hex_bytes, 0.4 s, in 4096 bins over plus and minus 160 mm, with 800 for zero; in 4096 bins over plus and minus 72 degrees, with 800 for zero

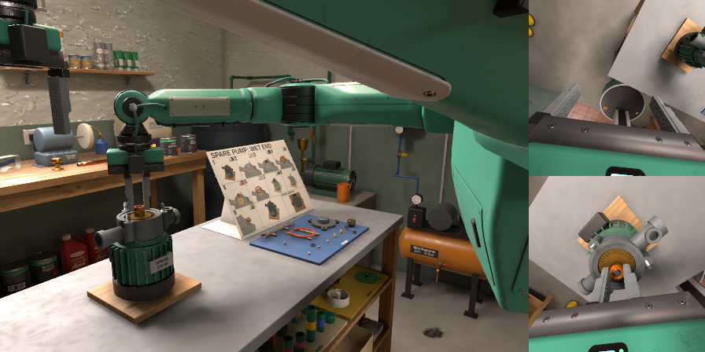R -274 232 787, -1 100 -1, 93 1 36, 20. L -292 39 451, 0 100 0, 34 0 94, 110. Base. Camera 1265, 0 21 98, 100 1 0

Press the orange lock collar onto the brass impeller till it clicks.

7FF7FE876800800800FFF800800800800800800000800800800
